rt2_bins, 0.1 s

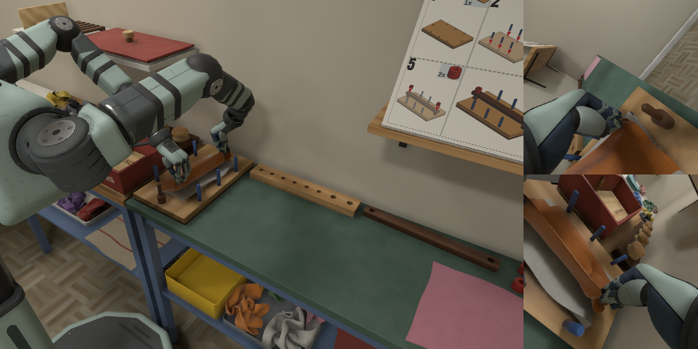R 589 -104 83, 1 -12 -99, 1 99 -12, 0, tips 11 36 105, 18 45 106, 2 41 105, -11 38 102. L 389 -102 83, -1 -13 -99, 0 99 -13, 0, tips 13 -33 105, 19 -41 105, 4 -40 106, -11 -39 102. Base. Camera -174 -743 694, 69 44 -58, 55 -84 2

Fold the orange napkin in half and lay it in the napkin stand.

0 128 126 126 127 128 128 253 128 128 128 128 128 128 128 128 128 128 128 128 128 126 127 127 128 128 255 128 128 128 128 128 128 128 128 128 128 128 128 128 128 128
